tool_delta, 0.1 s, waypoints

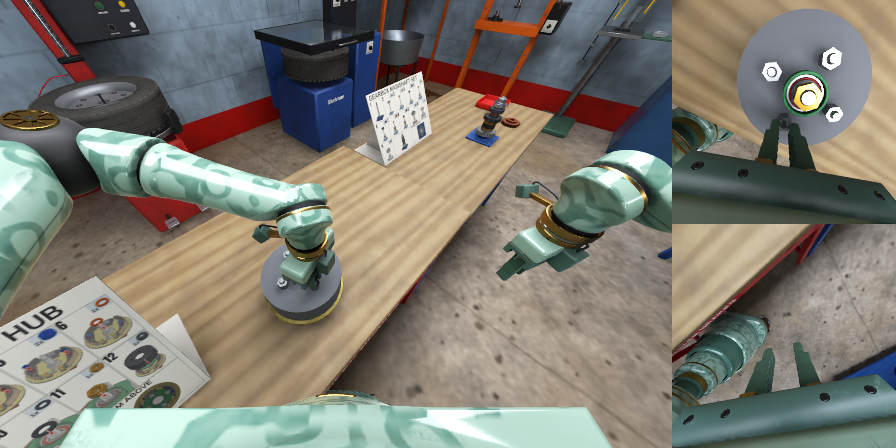R 345 395 213, 0 100 0, 93 0 36, 27. L -48 443 219, 0 100 0, 45 0 89, 14. Base. Head 0 50. Camera 584, 0 77 64, 100 0 0

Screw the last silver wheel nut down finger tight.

R500500500500500500500 L500500500500500443500 B500500500 E501499
